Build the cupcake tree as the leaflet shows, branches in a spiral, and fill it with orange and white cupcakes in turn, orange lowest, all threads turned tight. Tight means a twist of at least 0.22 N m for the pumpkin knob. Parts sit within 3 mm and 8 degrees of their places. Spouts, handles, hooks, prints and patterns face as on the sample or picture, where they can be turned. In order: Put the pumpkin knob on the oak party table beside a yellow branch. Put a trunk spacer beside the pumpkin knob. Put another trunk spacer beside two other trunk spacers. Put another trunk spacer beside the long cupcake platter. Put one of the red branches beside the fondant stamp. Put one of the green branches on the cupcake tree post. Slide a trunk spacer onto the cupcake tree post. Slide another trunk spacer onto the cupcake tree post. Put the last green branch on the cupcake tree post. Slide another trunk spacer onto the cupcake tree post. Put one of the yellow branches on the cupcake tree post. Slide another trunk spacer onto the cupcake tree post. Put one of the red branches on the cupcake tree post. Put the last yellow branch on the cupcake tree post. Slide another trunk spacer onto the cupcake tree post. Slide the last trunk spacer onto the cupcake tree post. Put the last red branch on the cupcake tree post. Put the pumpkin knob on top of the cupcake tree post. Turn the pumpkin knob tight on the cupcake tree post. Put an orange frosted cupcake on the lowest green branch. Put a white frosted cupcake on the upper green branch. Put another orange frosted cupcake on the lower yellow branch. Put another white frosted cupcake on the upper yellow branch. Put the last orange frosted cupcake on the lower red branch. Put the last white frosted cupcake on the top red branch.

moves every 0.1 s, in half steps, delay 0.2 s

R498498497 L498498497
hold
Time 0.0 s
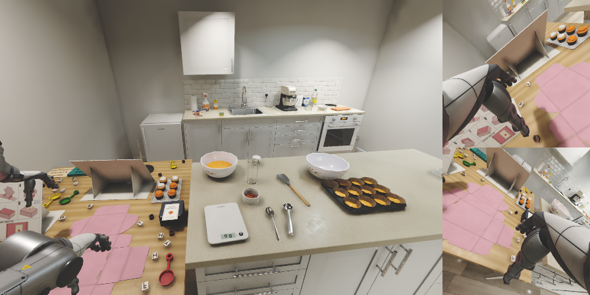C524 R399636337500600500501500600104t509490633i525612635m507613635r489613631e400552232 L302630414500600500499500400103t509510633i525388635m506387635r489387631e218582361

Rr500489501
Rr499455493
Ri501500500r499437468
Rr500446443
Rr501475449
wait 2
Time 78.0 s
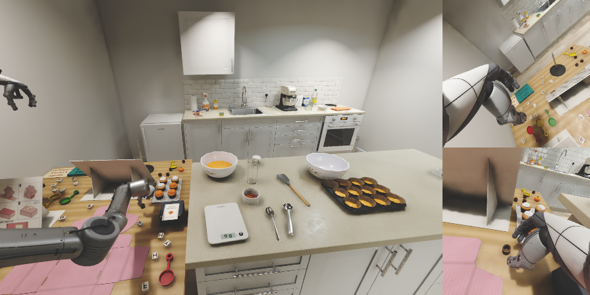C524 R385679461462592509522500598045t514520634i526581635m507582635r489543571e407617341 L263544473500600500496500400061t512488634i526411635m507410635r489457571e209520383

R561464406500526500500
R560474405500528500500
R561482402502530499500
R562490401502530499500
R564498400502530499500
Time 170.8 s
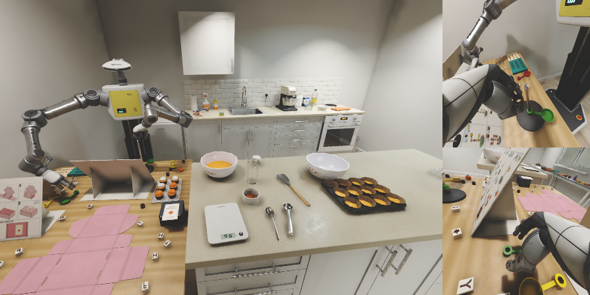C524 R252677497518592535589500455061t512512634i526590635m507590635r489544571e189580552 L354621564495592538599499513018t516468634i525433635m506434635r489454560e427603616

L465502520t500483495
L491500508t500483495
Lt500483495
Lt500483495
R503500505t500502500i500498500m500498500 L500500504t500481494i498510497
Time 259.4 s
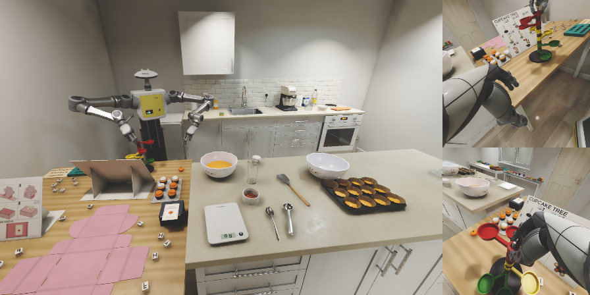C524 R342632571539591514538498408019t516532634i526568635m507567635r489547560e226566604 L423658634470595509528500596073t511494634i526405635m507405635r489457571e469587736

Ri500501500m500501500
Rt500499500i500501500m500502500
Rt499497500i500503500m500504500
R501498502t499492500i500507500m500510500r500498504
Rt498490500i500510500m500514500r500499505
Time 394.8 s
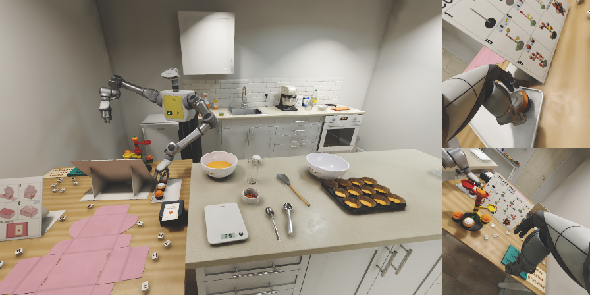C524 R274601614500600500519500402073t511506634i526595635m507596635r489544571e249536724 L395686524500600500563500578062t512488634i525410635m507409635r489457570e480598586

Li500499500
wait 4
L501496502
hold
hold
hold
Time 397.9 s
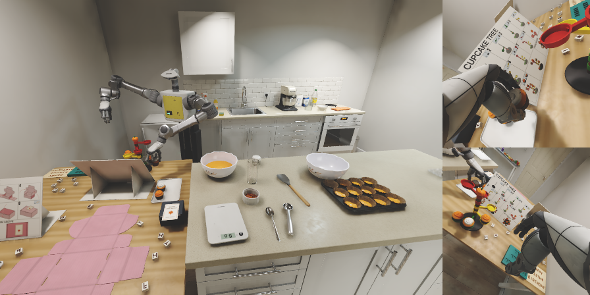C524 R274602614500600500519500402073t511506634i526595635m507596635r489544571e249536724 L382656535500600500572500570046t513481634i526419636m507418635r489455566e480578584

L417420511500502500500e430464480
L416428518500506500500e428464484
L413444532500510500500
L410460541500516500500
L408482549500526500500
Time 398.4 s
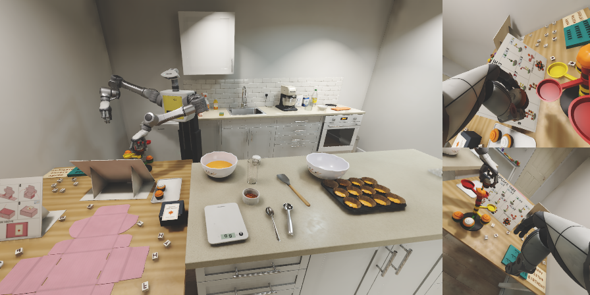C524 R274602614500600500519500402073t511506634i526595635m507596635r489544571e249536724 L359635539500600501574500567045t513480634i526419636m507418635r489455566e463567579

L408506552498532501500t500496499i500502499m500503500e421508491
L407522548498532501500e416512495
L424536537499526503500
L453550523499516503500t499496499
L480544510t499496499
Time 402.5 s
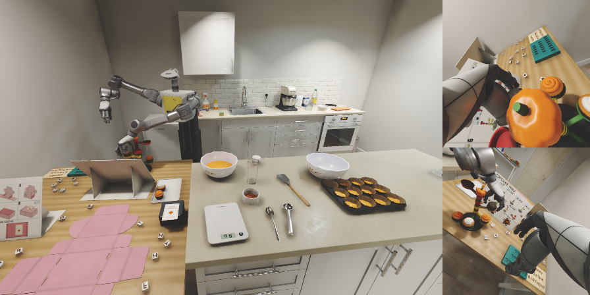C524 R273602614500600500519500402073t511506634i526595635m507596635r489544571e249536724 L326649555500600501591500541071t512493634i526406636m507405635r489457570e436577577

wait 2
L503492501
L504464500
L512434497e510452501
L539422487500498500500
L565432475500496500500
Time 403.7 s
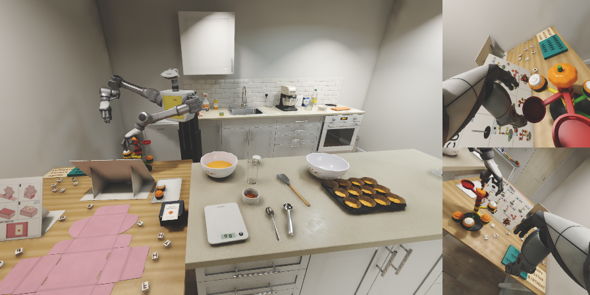C524 R274601614500600500519500402073t511506634i526595635m507596635r489544571e249536724 L347635545499600500589501545073t511494634i526405635m507404635r489457571e453567578

L610516472500480500500
L611516477500476500500
L609518478502474499500
L608522476502474499500e557502525
L605526468501472497500
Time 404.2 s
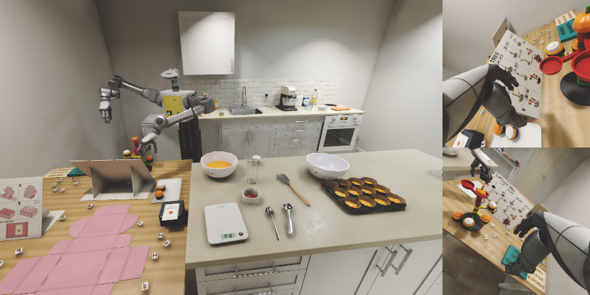C524 R274601614500600500519500402073t511506634i526595635m507596635r489544571e249536724 L374639536498600500580502560073t511494634i526405635m507404635r489457571e477568583

L595532456501472497500
L583538440501474497500
L559542422501478497500
L533546407499484498500
L510546401499490498500e438534466
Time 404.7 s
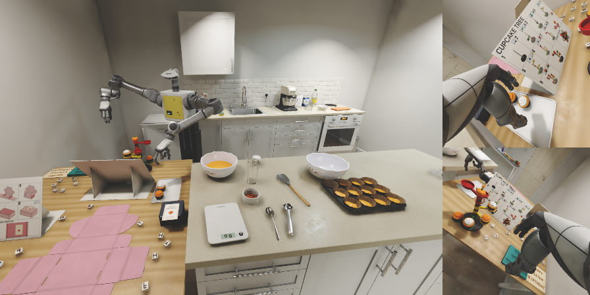C524 R274601614500600500519500402073t511506634i526595635m507596635r489544571e249536724 L402649522499600501561500579073t511494634i526405635m507404635r489457571e490571589

L496548398497492499500e415536460
L484552401497494499500
L481556410
L481556434
L486550459494498499500
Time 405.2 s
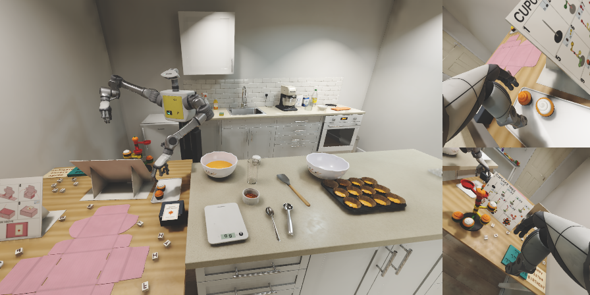C524 R274601614500600500519500402073t511506634i526595635m507596635r489544571e249536724 L403664495500600502554498584073t511494634i526405635m507404635r489457571e472580581

L492530484
L496508498
hold
hold
hold
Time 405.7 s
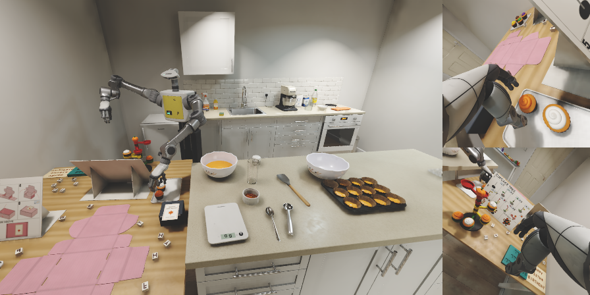C524 R274601614500600500519500402073t511506634i526595635m507596635r489544571e249536724 L401673486500600500553500585073t511494634i526405635m507404635r489457571e458590579

hold
L498498504
hold
L499496506
hold
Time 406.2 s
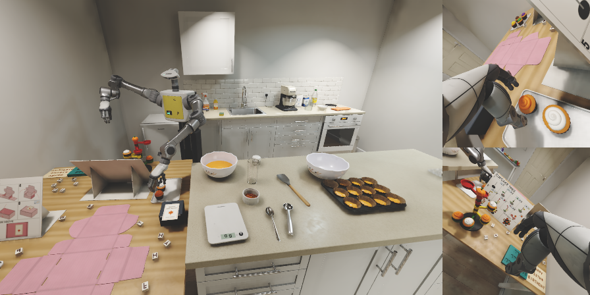C524 R274601614500600500519500402073t511506634i526595635m507596635r489544571e249536724 L400673486500600500553500585073t511494634i526405635m507404635r489457571e458591579

hold
hold
L497512499t501496500i500504500m500503500
L495526496t500498500i500502500m500501500
L495534496t500495500i500503500m500502500r500500498
L499534498t500498500i500502500m500502500r500500501
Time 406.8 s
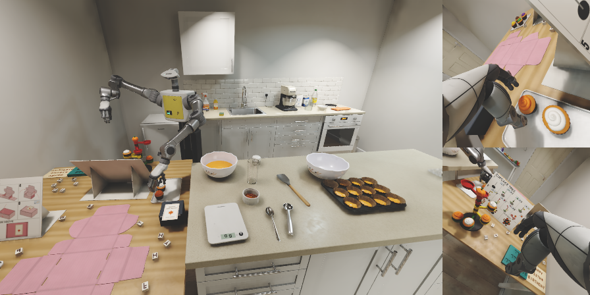C524 R274601614500600500519500402073t511506634i526595635m507596635r489544571e249536724 L400674486500600500553500585072t511493634i526405635m507405635r489457571e456592579

L499534503t500497500r500500501
L500534504500500500500t500496500i500503500m500503500r500500499
L500532504t500499500i500501500r499500500
L500528504r499500500
L502518503r500500501
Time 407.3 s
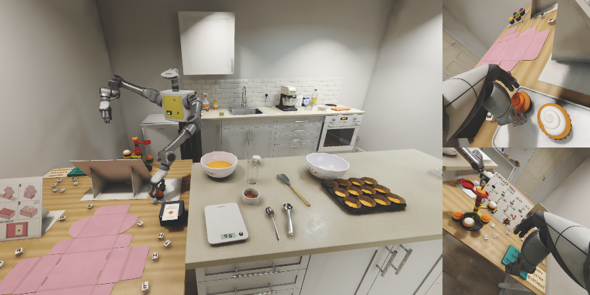C524 R274601614500600500519500402073t511506634i526595635m507596635r489544571e249536724 L399684485500600500553500585064t512489634i526409635m507408635r489457571e450600580

hold
hold
hold
hold
hold
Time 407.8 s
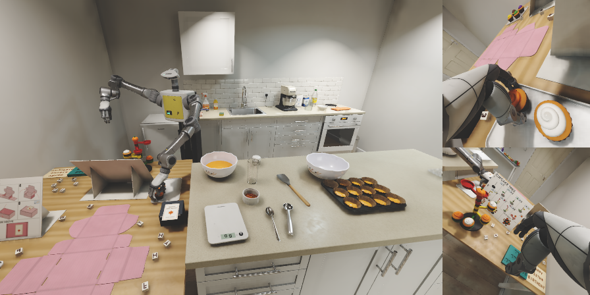C524 R274601614500600500519500402073t511506634i526595635m507596635r489544571e249536724 L399688485500600500553500585063t512489634i526410635m507409635r489457571e446604580

L503494508
hold
hold
hold
hold
Lt501497500i500504500m500504500
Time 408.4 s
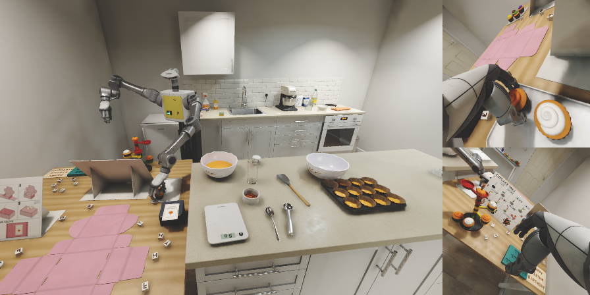C524 R274601614500600500519500402073t511506634i526595635m507596635r489544571e249536724 L399688485500600500553500585063t512489634i526410635m507409635r489457571e447603580

Lt501493500i500507500m500507500
L502496506t502490500i500510500m500510500
Lt502489500i500511500m500511500
Lt500499500i500501500m500501500
Lt500497500r500500498
L500496504m500499499r500500497
Lt500494499i499503500m500503499r500500497
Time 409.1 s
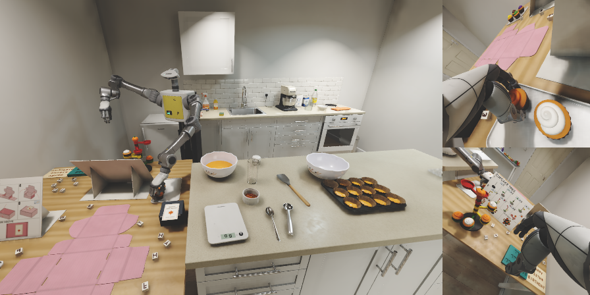C524 R274601614500600500519500402073t511506634i526595635m507596635r489544571e249536724 L399688485500600500553500585047t513483634i526419636m507418636r489457571e447603580

Lt500496499m500504499r500500497
Lr500499497
Lt500496500
L501476509
L501440513500498500500t500495500m500502500e534448490
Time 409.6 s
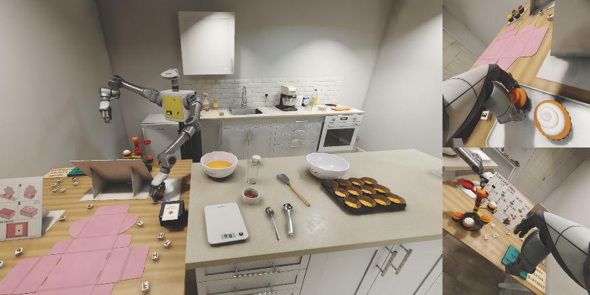C524 R274601614500600500519500402073t511506634i526595635m507596635r489544571e249536724 L399688485500600500553500585047t513482634i525418636m507418635r489456567e447603580

L502410529500494500500e563422491
L502396551500490500500
L500398571501486502500
L498410587501482502500
L496424598501478502500t499496499
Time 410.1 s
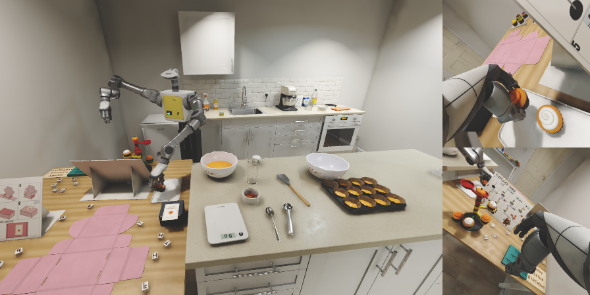C524 R274602614500600500519500402073t511506634i526595635m507596635r489544571e249536724 L399671491501600500549500587046t513481634i525418636m507418635r489456566e462588579

L492434607503476501500t499497499
L487442610503476501500t499497499
L481448612502474499500t499497500e524470511
L460452597502476499500t499496500i500503500e488474496
L426452566504484500500t499496500e448482479
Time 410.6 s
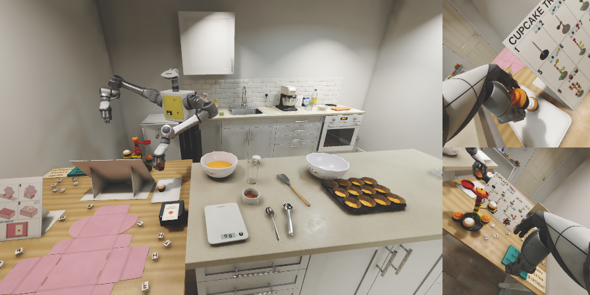C524 R274601614500600500519500402073t511506634i526595635m507596635r489544571e249536724 L398651517500600499530501595046t513481634i525419636m507418635r489456566e481576585

L400448548t499495499m500503499e421482470
L395446544t499495499e418480472
L400444548t499495499e414478477
L403442553t499495500m500502500e412478481
L404446557500500500500t499496500e409480484
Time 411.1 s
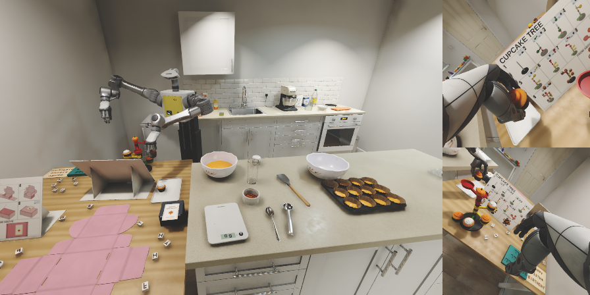C524 R273602614500600500519500402073t511506634i526595635m507596635r489544571e249536724 L378637535500600500518500598045t513480634i526419636m507419635r489456566e470570581

L402456558500498500500t499496500e404484488
L414484551t499496499i500502499e414498491
L438520537t499495499e435516494
L466532522t499495499
L491516508t498496500
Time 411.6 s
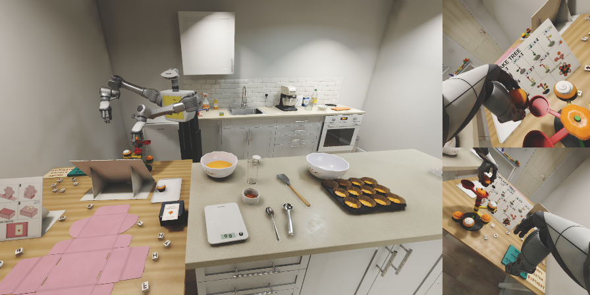C524 R273601614500600500519500402073t511506634i526595635m507596635r489544571e249536724 L352626550500600500517500599045t513480634i526420636m507419636r489456566e446565577

Lt498496500
Lt498496499
Lt498496499
Lt498496499
Lt498496499
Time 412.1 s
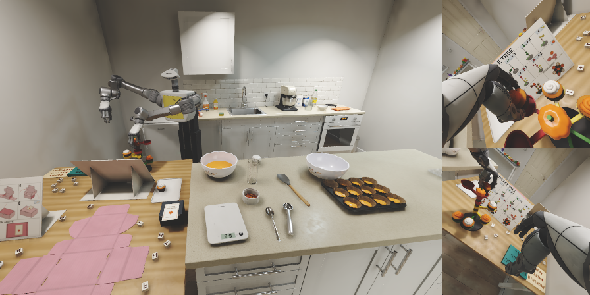C524 R274601614500600500519500402073t511506634i526595635m507596635r489544571e249536724 L347631553500600500517500598044t513480634i526420635m507419636r489456566e441567577

L503500498t498496499
Lt498496499
L504500500t498496500
Lt498496500
Lt498496500
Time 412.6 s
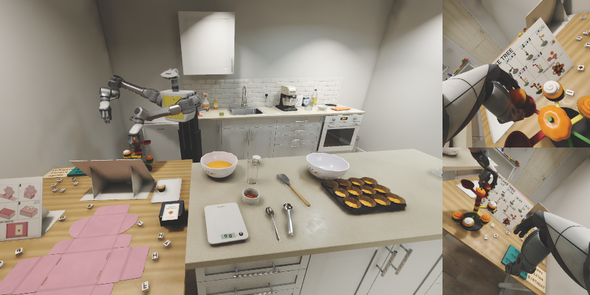C524 R273602614500600500519500402073t511506634i526595635m507596635r489544571e249536724 L347631553500600500517500598044t514480634i526420635m507419636r489456566e441568577

Lt498496499
L503504505t498496499
L503514508t498496499
L503522505t498496499
L504524502t498496499
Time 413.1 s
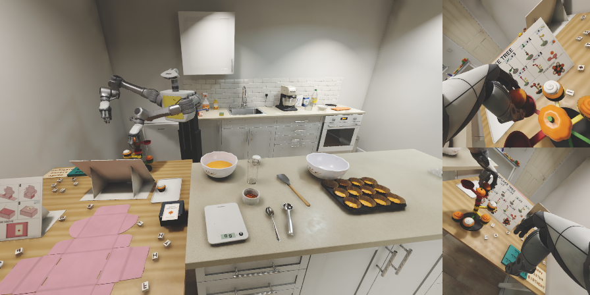C524 R273602614500600500519500402073t511506634i526595635m507596635r489544571e249536724 L347632553500600500517500598044t514480634i526420635m507419636r489456566e441568577

L504522502t498496500
L504520502t498496500
L503514501t498496500
Lt498496499
Lt498495499
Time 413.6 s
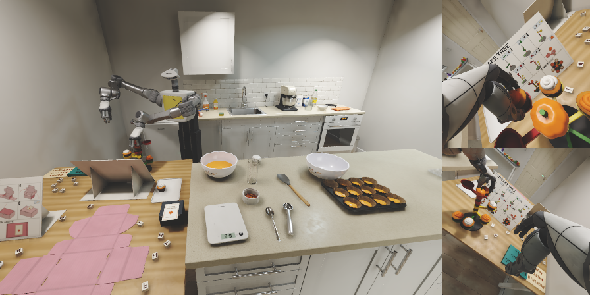C524 R273602614500600500519500402073t511506634i526595635m507596635r489544571e249536724 L347638553500600500517500598044t514480634i526420635m507419636r489456566e441572577

Lt498495499
Lt498496500
Lt499499500i500501500m500501500
Lt500501500i500499500m500499500
hold
Lt500501500i500499500m500498500
Lt500501500i500499500
Lt500502500i500497500m500497500
Lt499505500i500494500m500492500r500500501
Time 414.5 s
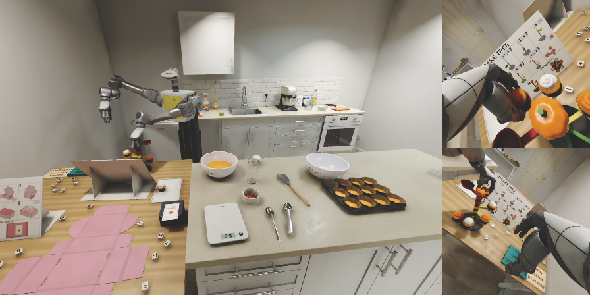C524 R273602614500600500519500402073t511506634i526595635m507596635r489544571e249536724 L347639553500600500517500598047t513482634i526418635m507418635r489456566e441573577

Lt499508500i500491500m500487500r500501503
Lt498511500i500489500m500487500r500501504
Lt499508500m500493500r500501504
Lm500498500
Lt500501500
Lr500500501
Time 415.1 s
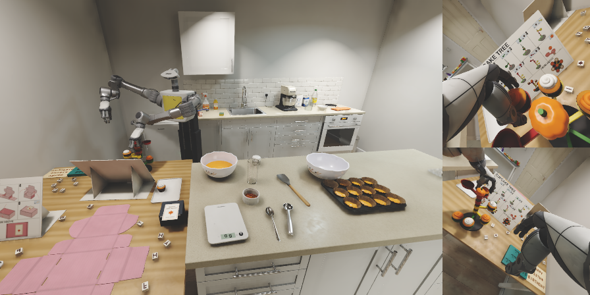C524 R273602614500600500519500402073t511506634i526595635m507596635r489544571e249536724 L347639553500600500517500598069t512492634i526407635m507404635r489457569e441573577

L504494502
L507470500
L511438495500502500500e511460502
L536432482500508500500e541454505
L564448463503514501500e569466508
L586486452503516501500
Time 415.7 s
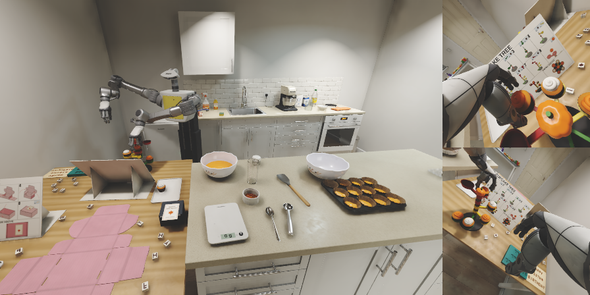C524 R273602614500600500519500402073t511506634i526595635m507596635r489544571e249536724 L348632552500600500518500598073t511494634i526405635m507404635r489457571e443568577

L596524450503516501500
L598546454502514499500
L597550459502510499500e578520519
L598550464502506499500e573514522
L599548465
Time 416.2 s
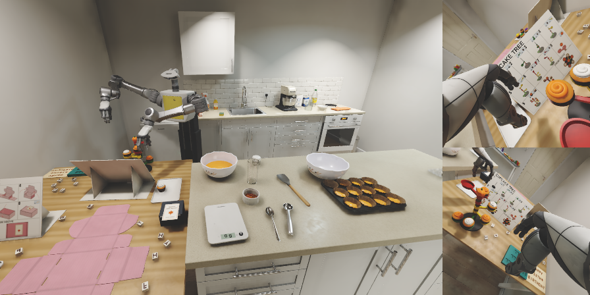C524 R274601614500600500519500402073t511506634i526595635m507596635r489544571e249536724 L370632540501600502532498595073t511494634i526405635m507404635r489457571e466567580

L596552460500504500500
L587556451498506501500
L565562439498512501500
L541568426498518501500e494532494
L516572421497522502500e465536482
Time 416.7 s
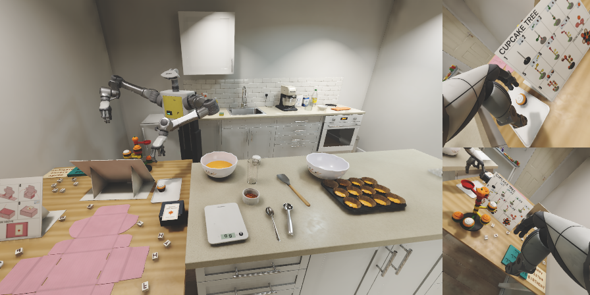C524 R274601614500600500519500402073t511506634i526595635m507596635r489544571e249536724 L393645530501600503536497593073t511494634i526405635m507404635r489457571e484572586

L496576424495524503500
L489574443496518500500
L490566466496512500500
L494540487
hold
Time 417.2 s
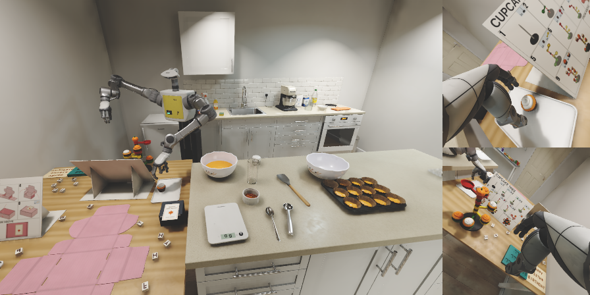C524 R274602614500600500519500402073t511506634i526595635m507596635r489544571e249536724 L399665509500600502553498585073t511494634i526405635m507404635r489457571e476583583

hold
L499498503
L498500501i500502500m500501500
L496512498t501496500i500504500m500505500
L495524496i500504500
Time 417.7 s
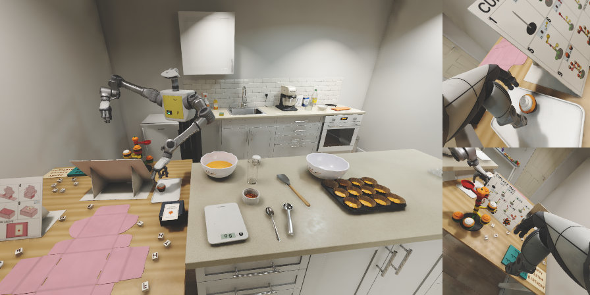C524 R274601614500600500519500402073t511506634i526595635m507596635r489544571e249536724 L399672506500600500556500583073t511494634i526405635m507404635r489457571e474587582

L497532495t501496500m500504500
L498532497t500497500i500503500r500500499
L498534501t500501500i500501500r500499500
L501534502t500499500
L499534503r500500501
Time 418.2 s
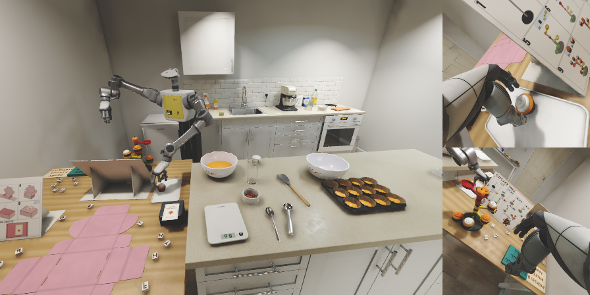C524 R274601614500600500519500402073t511506634i526595635m507596635r489544571e249536724 L397679504500600500556500583064t512490634i526409635m507409635r489457571e470592582

L501530502t500499500
L501518502
L501506502
hold
hold
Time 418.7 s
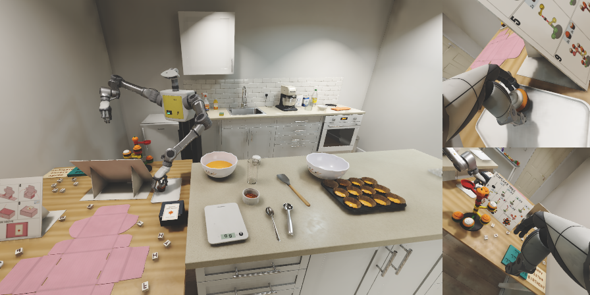C524 R274601614500600500519500402073t511506634i526595635m507596635r489544571e249536724 L397688504500600500556500583063t512489634i526410635m507409635r489457572e468598582

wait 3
L502498503
hold
hold
Lt500499500i500501500m500501500
Lt501496500i500505500m500505500
Lt501493500i500508500m500508500
Lt502490500i500511500m500510500
Lt502489500i500510500m500511500
